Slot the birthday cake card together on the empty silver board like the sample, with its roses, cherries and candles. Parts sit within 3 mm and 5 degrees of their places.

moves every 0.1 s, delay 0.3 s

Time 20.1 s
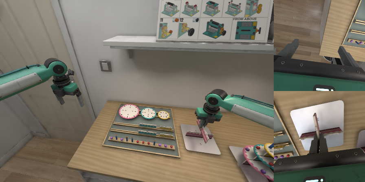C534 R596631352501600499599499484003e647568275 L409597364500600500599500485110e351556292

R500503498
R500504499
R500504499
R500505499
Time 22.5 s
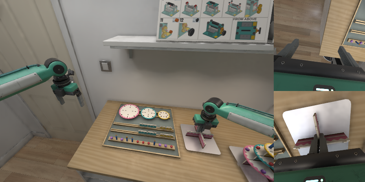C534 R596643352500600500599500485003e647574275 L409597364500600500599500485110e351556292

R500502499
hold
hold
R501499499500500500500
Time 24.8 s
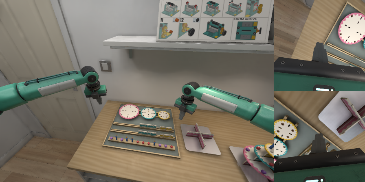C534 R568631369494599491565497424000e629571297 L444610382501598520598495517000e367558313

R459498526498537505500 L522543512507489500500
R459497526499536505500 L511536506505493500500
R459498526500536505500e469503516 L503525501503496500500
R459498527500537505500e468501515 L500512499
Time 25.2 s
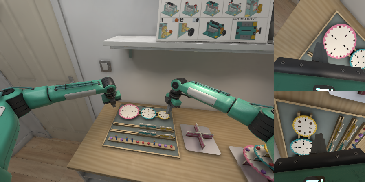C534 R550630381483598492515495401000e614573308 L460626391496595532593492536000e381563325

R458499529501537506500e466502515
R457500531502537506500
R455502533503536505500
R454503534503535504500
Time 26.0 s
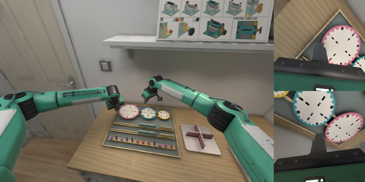C534 R513631408474595520421491439000e584575320 L462635393495594535591490541000e385569327

R500500500
hold
hold
hold
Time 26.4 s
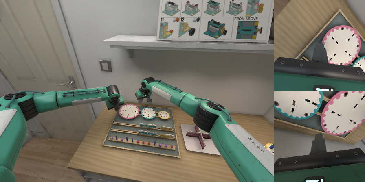C534 R505634414476594525412491453000e571577322 L462635393495594535591490541000e385569327

hold
L500498498
hold
hold
hold
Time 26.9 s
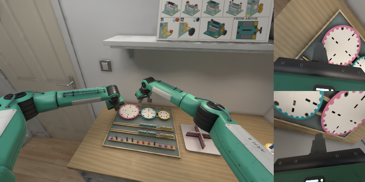C534 R505634414476594526413491452000e571577322 L462635393495594535591490541000e385569327

R501509498e495503500 L501508499501500501500e506501502
R501519497 L501517500
R501525497 L502523500
R501526498 L501525500
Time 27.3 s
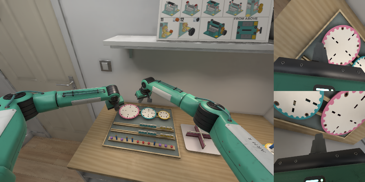C534 R505635414476594526413491452000e571577322 L462635393494594535591490541000e385569327

R500523498 L501523499
R500518498 L500518499
R499509497 L502509499501500500500
R498502497 L504502500
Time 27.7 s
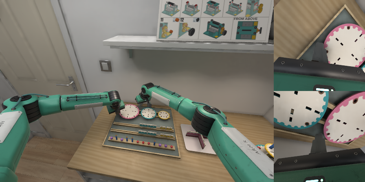C534 R505646413476594525413491452000e569582321 L462645393494593535591491541000e387573328

R497499497 L505498501
R497499496 L505498501
R496499496 L505498501
R495498496500500501500 L506499501
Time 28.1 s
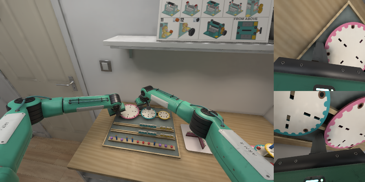C534 R504650413476594526413491452000e568585321 L463649393494593536591490541000e388575328

L506499501
hold
hold
R497492494499500501500 L507492501500501499500
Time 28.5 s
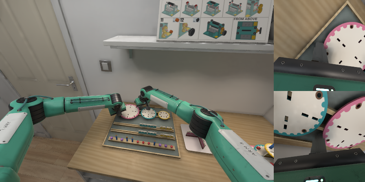C534 R504650413477594526412491453000e568585321 L464649394493593536591491541000e389576329

R500485491499501501500 L509485500500503499500e505492504
R508480486500504501500e522489500 L516479498501505499500
R517480480500506501500e534488498 L524478494501508499500
R526481474499509502500 L533480493501511499500
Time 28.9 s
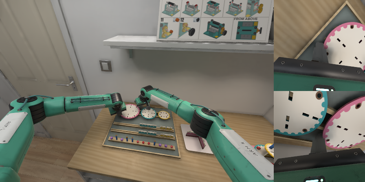C534 R505648412477594526412491454000e569584321 L464648394493593535591492541000e390575329

R531484470499511502500 L537482492501513499500
R533486469499512502500 L540484492501514499500
R533488467499513501500 L541486491500514499500
R533489466498514501500e540492484 L542488492500515498500e522496510
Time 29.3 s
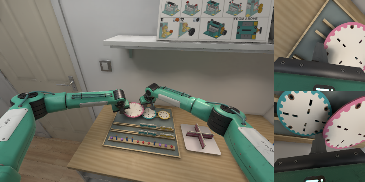C534 R515641405481594530406492466000e584579319 L473640392497593536595492529000e392571331

R533490467498514502500e538492483 L543489492501516498500e523495509
R532491467499514502500e536494481 L544490492501517498500e525497510
R531492467499515502500 L544491492500517498500
R530493467499516501500 L545491492500518498500
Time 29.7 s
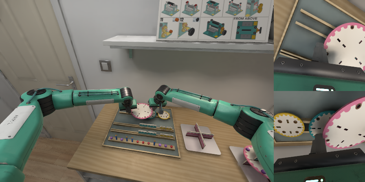C534 R532636393488594533401492486000e605576313 L487636389504593535599492509000e399570334

R529494467499516501500 L545492492501518498500
R528494468499515502500 L546493492501518498500
R527494468499515502500e525496479 L547494491500518498500e531500507
R527495468500516502500 L548495490500518498500e533499507
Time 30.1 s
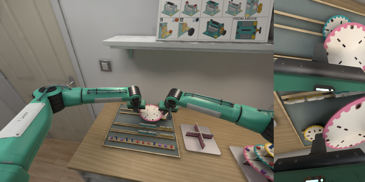C534 R548633380496594535401492510000e620573304 L503633386512594533599492485000e408568338

R526495469500516501500 L548495489500518498500
R526495470499516501500 L548495488500518498500
R525495472500516501500 L549495488500518498500
R525496472500516502500 L550496487500517498500
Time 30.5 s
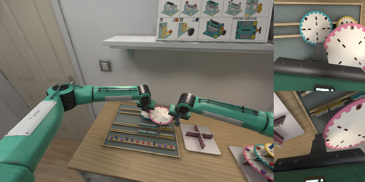C534 R562632367504593535406491534000e633572293 L521631384520594529592492461000e419568341

R525497472500516502500 L551497486500517498500e541504501
R525497473500515501500e516497477 L551498484499517498500e542504499
R525497474500515501500e515496477 L551498484499517498500e543506497
R525498475501515501500 L551499483499517498500e545507495
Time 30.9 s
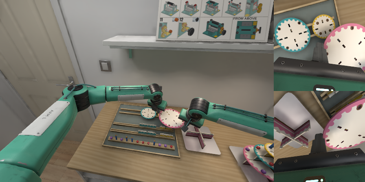C534 R575630354512594533418491556000e642571282 L539630381526594523579493440000e433569342

R526500475501515501500 L551499481500516498500
R527500476501514501500 L551500480500515498500
R527501477501513501500 L551502480499515498500
R525503480501512501500 L548504480499513498500
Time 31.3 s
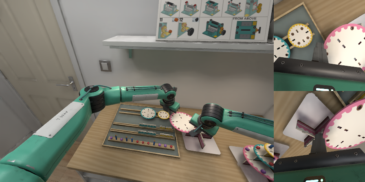C534 R587631343519594529433491574000e649570271 L559630377531594516563492423000e450570342

R523506483500510501500 L542506480499511499500
R516509487500507500500 L532509483499509499500e535507485
R509510492501504500500 L522512486499506498500
R503509498 L512510490
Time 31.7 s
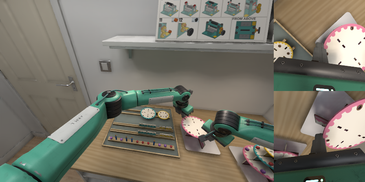C534 R599633333524594525448490585000e654570259 L578632372533594510547492412000e469574337

R499506501 L505507492
R497503503 L502504493500501499500
R497501503 L502502493
hold
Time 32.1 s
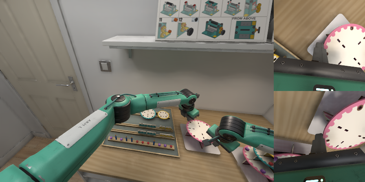C534 R604637329526594523453491588000e656571253 L585636369534594507542492409000e478576333

hold
hold
R497497503501498499500 L500500492498499498500
R497496503500497498500 L498501491497498497500
R497496503500497499500 L498501491497498497500
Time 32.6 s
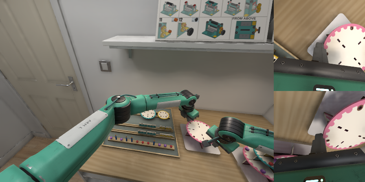C534 R604638329526594523453491588000e656572253 L585637369534594508541493409000e479577333

R497497502500497499500 L500500492498499497500
R497499502 L501501492
R497500502 L502502493499500499500
R497501503 L502502493
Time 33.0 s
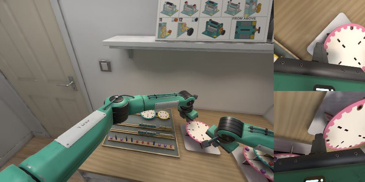C534 R604638329527594522451493587000e656572254 L584638369536593507544490411000e476578334

R497502502e500498502 L502502493
R497502502 L502502493
R497501503 L502502493
L502502493
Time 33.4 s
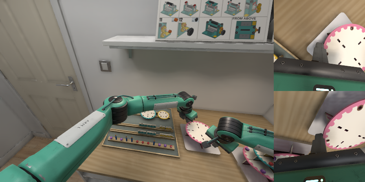C534 R604639329527594522450494586000e656572254 L584639369537593508545490411000e475579334

hold
hold
R499498499 L500501497
R501498496 L499500500
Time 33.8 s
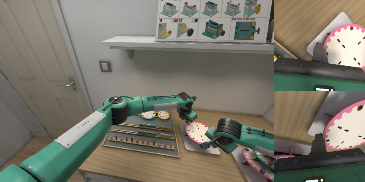C534 R604640329528594522450494586000e656572255 L584640369537592508545490411000e475579334

R502497494 L497499503
R501494493 L496494504
R495484495500500501500 L494482503500499501500
R485476499499499501500 L490469503499498503500
R464476502497498503500 L475461509498496507500e492473506
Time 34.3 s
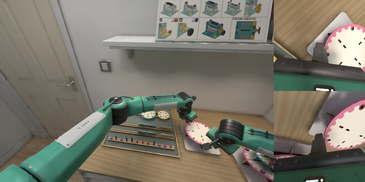C534 R605640328527594523449493586000e656572252 L584640369537592507544489411000e475580334

R444482504494498506530e484499544 L457461516498494511500e486469510
R433488506493497508500e477501553 L443469522497492514500e481473509
R431493506492496508500e472504554 L436478523495491516500e479480508
R430497505491496509500e468508553 L433486524495491516500e479485506
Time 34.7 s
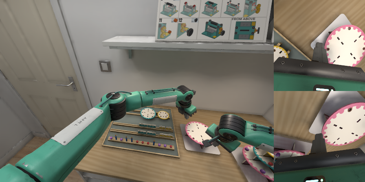C534 R598632328524595522448493585000e655570257 L579629372532594507547490413000e472572336

R431500504491497509500e464509551 L436492522495492514500e479490506
R432504504492497508500e462511547 L448496519496494510500
R436508504493497507500e460514542 L462500513498496507500
R452513503495498505500e469514529 L479500507
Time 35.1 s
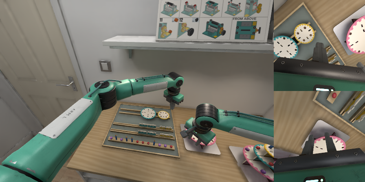C534 R569629330511599511445497583030e644572279 L554619381511599504559497420000e463562340

R470516501498499503500 L492500501
R486510499500499502500
R496503499
hold
